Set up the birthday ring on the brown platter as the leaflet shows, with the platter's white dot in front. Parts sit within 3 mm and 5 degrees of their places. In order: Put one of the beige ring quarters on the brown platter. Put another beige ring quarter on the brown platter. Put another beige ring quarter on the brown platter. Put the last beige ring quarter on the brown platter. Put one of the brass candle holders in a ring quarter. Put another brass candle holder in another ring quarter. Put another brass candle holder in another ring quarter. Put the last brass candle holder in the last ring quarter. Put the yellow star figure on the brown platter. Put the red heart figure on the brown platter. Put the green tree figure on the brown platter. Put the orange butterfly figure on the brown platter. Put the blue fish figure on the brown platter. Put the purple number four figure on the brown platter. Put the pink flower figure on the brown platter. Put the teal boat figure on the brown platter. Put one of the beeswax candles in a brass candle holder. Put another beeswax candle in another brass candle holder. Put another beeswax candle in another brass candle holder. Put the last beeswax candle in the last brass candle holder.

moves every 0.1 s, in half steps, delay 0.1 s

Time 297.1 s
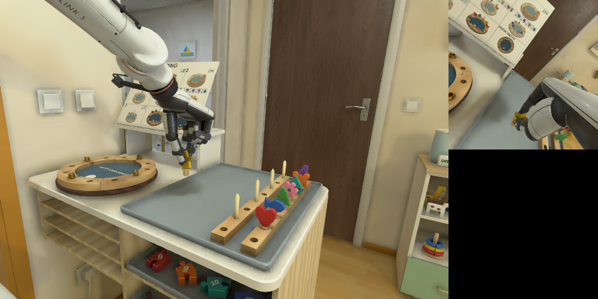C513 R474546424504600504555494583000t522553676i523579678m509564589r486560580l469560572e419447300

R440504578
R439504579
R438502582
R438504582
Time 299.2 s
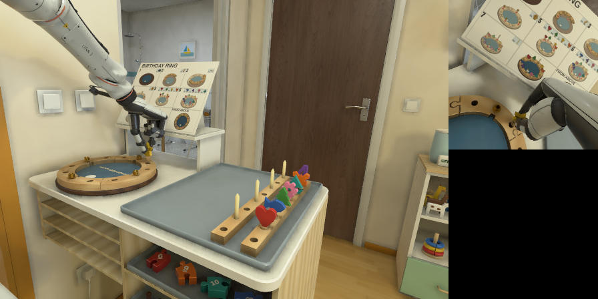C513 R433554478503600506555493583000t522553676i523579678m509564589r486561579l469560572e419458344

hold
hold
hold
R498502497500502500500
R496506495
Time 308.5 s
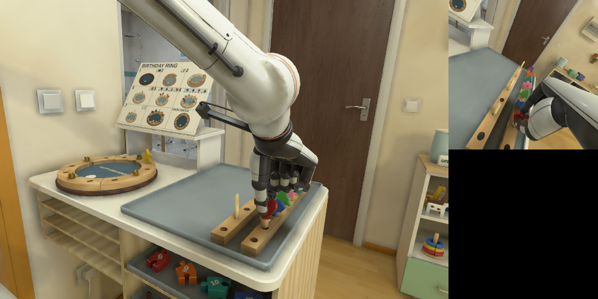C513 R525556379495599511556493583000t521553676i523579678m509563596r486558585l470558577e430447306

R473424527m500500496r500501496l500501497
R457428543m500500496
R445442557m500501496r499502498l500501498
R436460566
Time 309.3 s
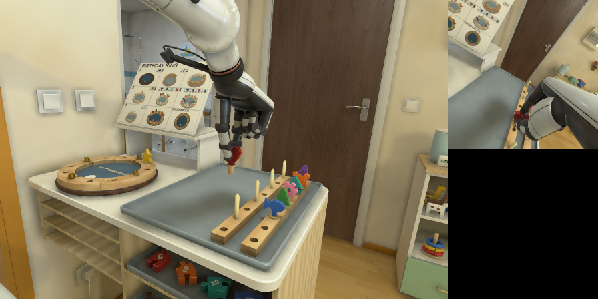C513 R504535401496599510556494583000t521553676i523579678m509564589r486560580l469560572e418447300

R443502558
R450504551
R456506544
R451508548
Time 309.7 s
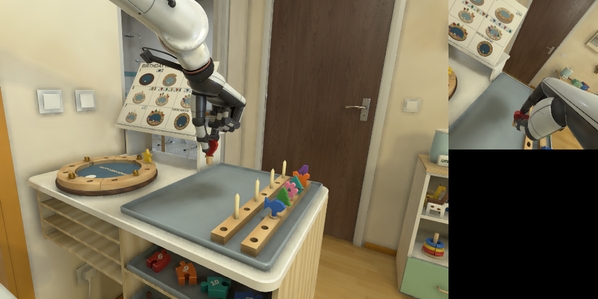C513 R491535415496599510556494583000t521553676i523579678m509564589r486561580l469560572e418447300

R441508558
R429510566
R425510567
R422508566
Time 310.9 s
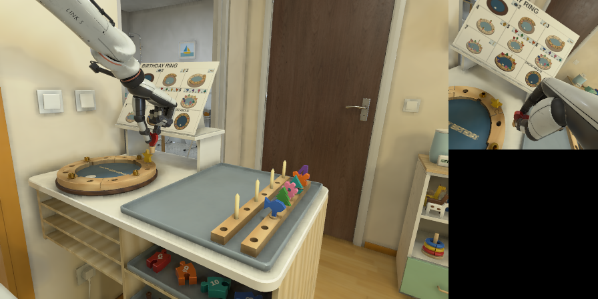C513 R441540456495599510555494583000t521553676i523579678m509564589r486561579l469560572e421449319

R415508554
R417508552
R417508552
R421508547
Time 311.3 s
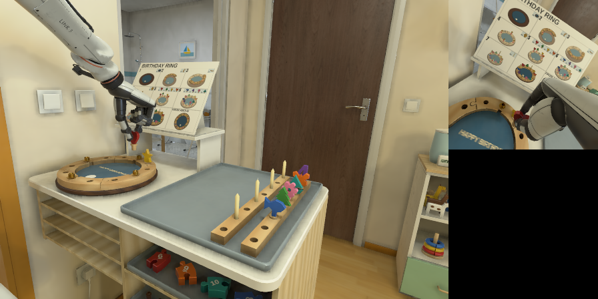C513 R420542471495599510556494583000t521553676i523579678m509564589r486561579l469560572e417453334

R424508545
R426510544
R423516543
R424526545
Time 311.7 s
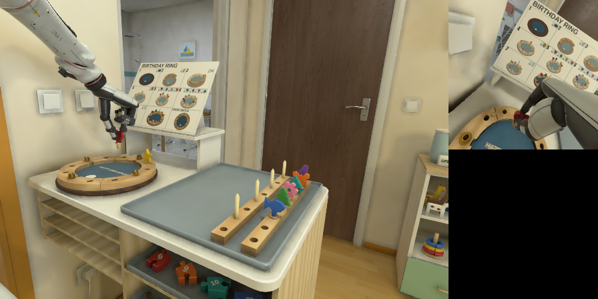C513 R404544481495599510556494583000t521553676i523579678m509564589r486561579l469560572e412457343

R429536541
R449542529
R475542513
R494530502
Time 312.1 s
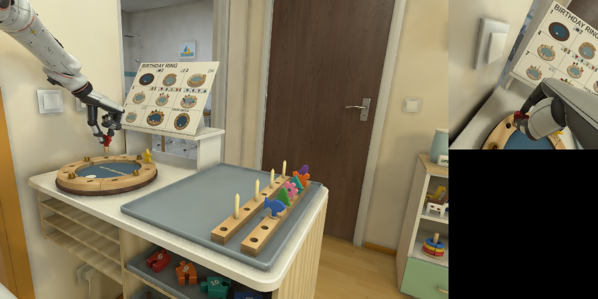C513 R389551490496599510555494583000t521553676i523579678m509564589r486561579l469560572e406465354

hold
R502500496
hold
hold
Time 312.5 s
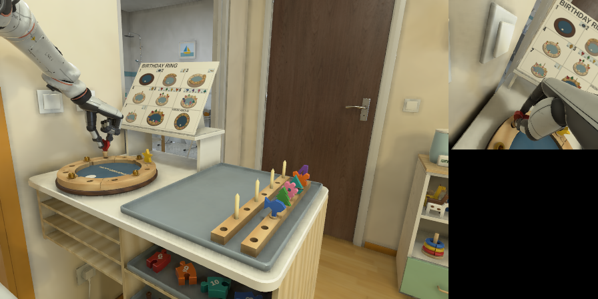C513 R388555490495599511555494583000t521553676i523579678m509564589r486561579l469560572e405466355

R503502498
R503506498t502508498
R502510499
R500510497
R502510496
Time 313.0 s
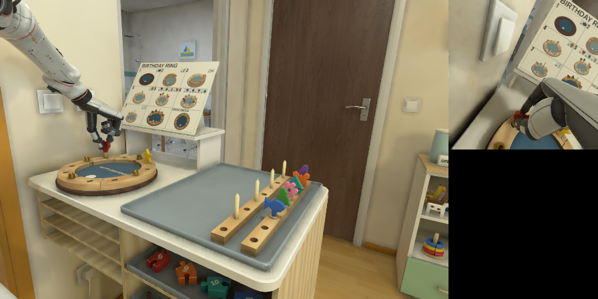C513 R388556491495599511555494583000t522553676i523579678m509564589r486561579l469560572e405466355

R502510496
R500510497
R500510497
R500508497
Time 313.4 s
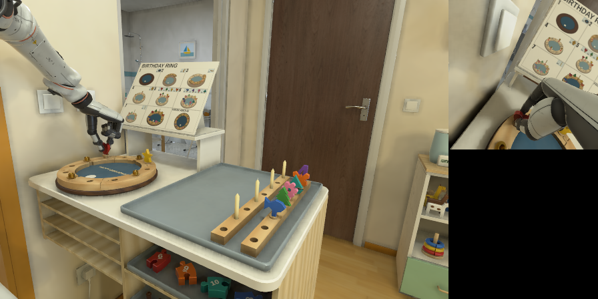C513 R389558491495599511555494583000t522553676i523579678m509564589r486561579l469560572e405467356

R502510496
R502508496
hold
hold
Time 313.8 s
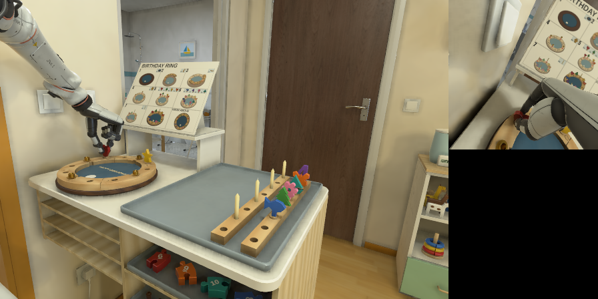C513 R389560490495599511555494583000t522553676i523579678m509564589r486561579l469560572e405467356

hold
hold
hold
R500498497
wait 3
R502500496t501504499i501495499
Rt499500500i500499500
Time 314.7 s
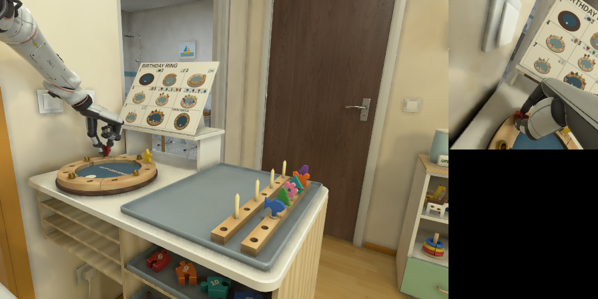C513 R389560490495599511555494583000t522553676i523579678m509564589r486561579l469560572e405467356

Rt500499500i500501500
Rt500498500i500502500
Ri500503500
Rt500498500i499503500
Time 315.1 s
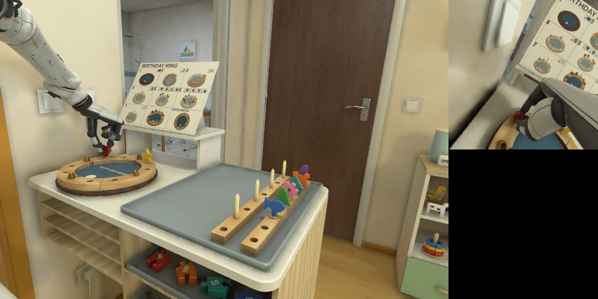C513 R389560490495599511555494583001t522550676i523581678m509564589r486561579l469560572e405467356

Rt500498500i499503500m500500501r500500501l500500501
Ri499503500m500500503r500500504l500499502
Rt500499500m500498510r500497508l501497507
Rt500499500m500499506r500498505l502495507
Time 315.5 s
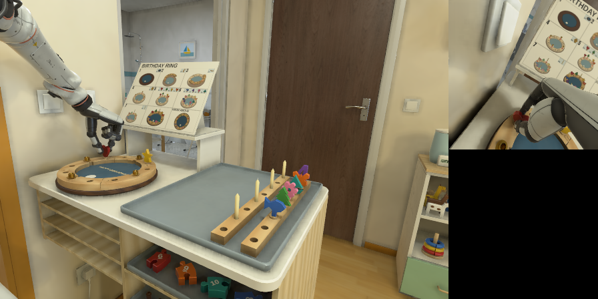C513 R389560490495599511555494583004t521548676i522584678m509564591r486561582l468559574e405467356

R500492497m500499510r500497508l501498507
R500476497m499500508r500498507
R502460496r500498505l500501504
R502454496500502500500r500500503
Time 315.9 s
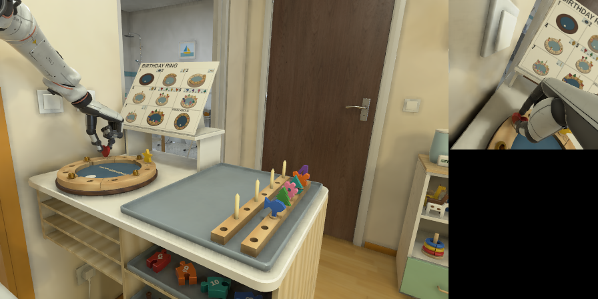C513 R389557490495599511555494583005t521548676i522585678m509562603r486557592l469556582e405467355

R509450491m500500502
R521452485l501499501
R545456473
R568466458
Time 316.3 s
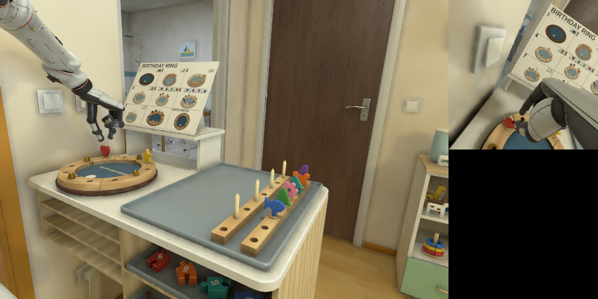C513 R393545488495599511556493583005t521548676i522585678m509562606r486557594l470555584e408462350

R586478448499500498500
R592488446
R590496447499500498500
R592500446498500497500
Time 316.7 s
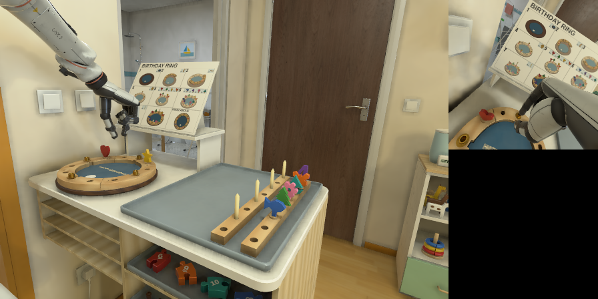C513 R410542478496599511556493583005t521548676i522585678m509562606r486557594l470555584e413456341

R592502446
R592502446
R591502444
R589500446498502497500
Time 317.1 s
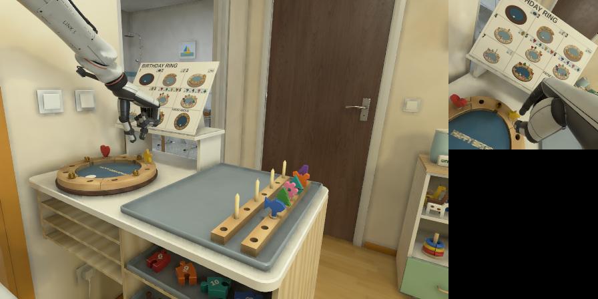C513 R430542466497599511556493583005t521548676i522585678m509562606r486557594l470555584e419451330

R592502446
R592502446
R590502447498500497500
R592500446
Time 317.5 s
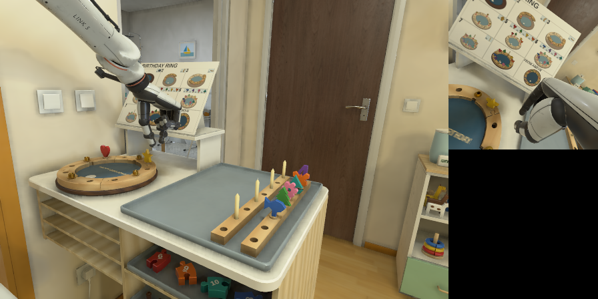C513 R450542455498599510556493583005t521548676i522585678m509562606r486557594l470555584e422449321

R592502446
R591502444496502498500
R592502446
R590500447
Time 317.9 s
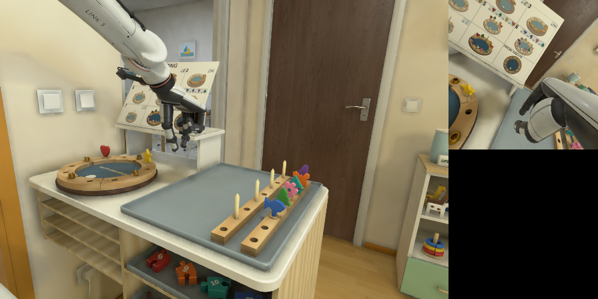C513 R470543443499600508556494583005t521548676i522585678m509562606r486557594l470555584e424448315

R593502445498500497500
R591502444
R591502444
R593502445498500497500
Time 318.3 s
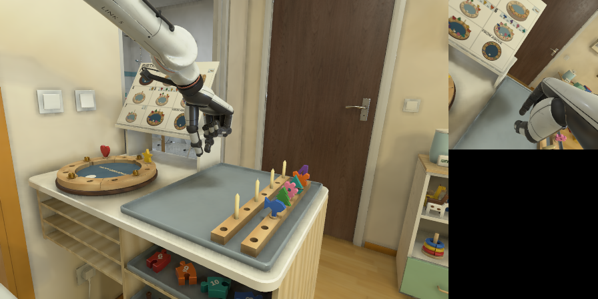C513 R492543431500600508556494583005t521548676i522585678m509562606r486557594l470555584e426448312

R593504445
R591504444
R591502444498502497500
R593502445
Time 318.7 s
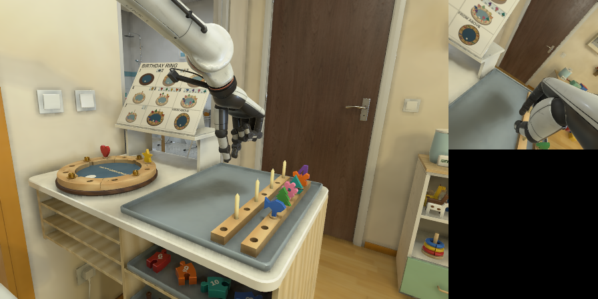C513 R509543421501600507556494583005t521548676i522585678m509562606r486557594l470555584e429448312

R592504446498500497500
R591506444
R587508447
R583514450499502496500
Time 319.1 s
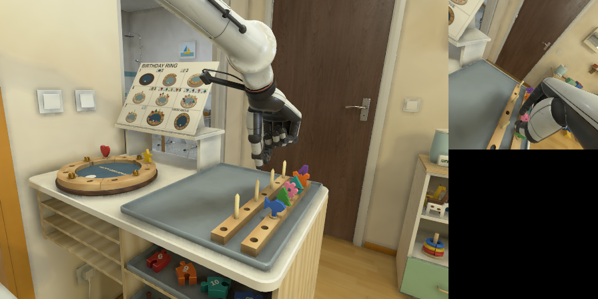C513 R529543409502600506556494583005t521548676i522585678m509562606r486557594l470555584e436449314

R564524462
R538532475
R518528487499500498500
hold
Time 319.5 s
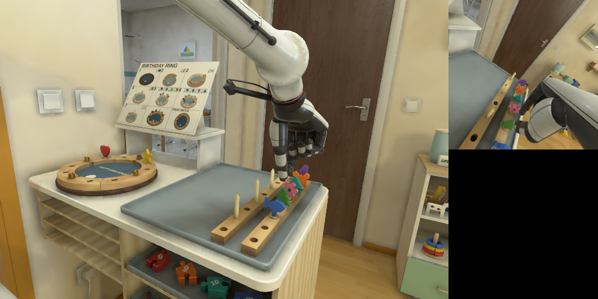C513 R541549402503600506556494583005t521548676i522585678m509562606r486557594l470555584e444452316

hold
hold
hold
hold
R500504497
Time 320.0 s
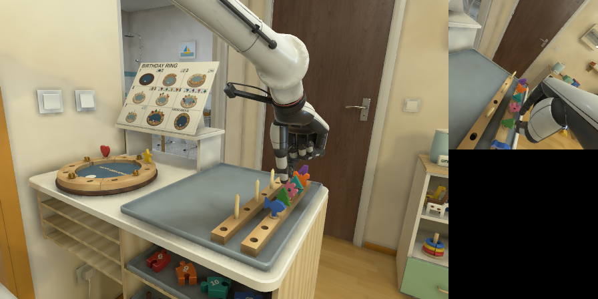C513 R541549402504600505556493583005t521548676i522585678m509562606r486557594l470555584e444452316

hold
hold
hold
R496522501
R491540504
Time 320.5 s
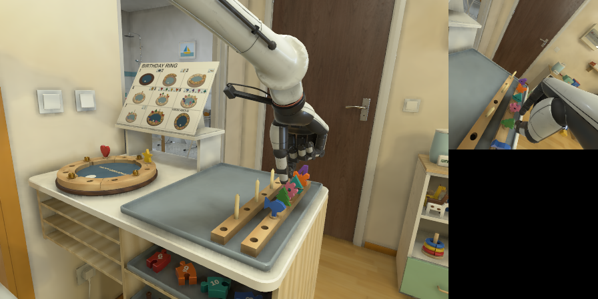C513 R541550402504600505556493583005t521548676i522585678m509562606r486557594l470555584e444452316

R494548505
R500544500
R500544497
R500538497
